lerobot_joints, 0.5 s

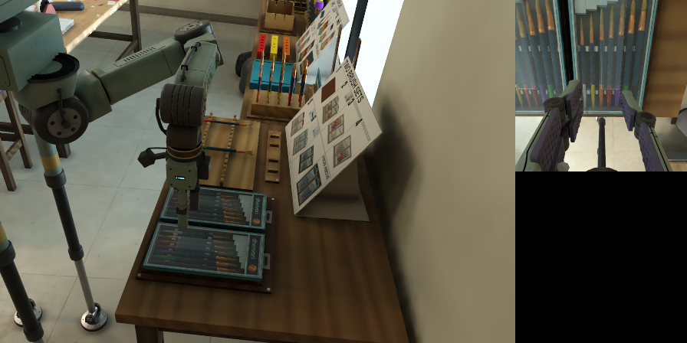R joints -45 104 73 132 -111 -93 -89, 533 -135 919, 0 0 -100, 0 -100 0, 44. Torso joints 618. Base. Camera 661 -756 1517, 1 79 -61, 99 6 10
{"j1.pos": -45.5, "j2.pos": 103.8, "j3.pos": 72.9, "j4.pos": 132.0, "j5.pos": -111.4, "j6.pos": -92.9, "j7.pos": -89.3, "grip.pos": 37, "t1.pos": 617.9, "forward.pos": 0.0, "left.pos": 0.0, "turn_left.pos": 0.0}

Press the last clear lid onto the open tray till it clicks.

{"j1.pos": -45.5, "j2.pos": 103.8, "j3.pos": 72.7, "j4.pos": 132.0, "j5.pos": -111.8, "j6.pos": -93.1, "j7.pos": -89.4, "grip.pos": 37, "t1.pos": 618.0, "forward.pos": 0.0, "left.pos": 0.0, "turn_left.pos": 0.0}
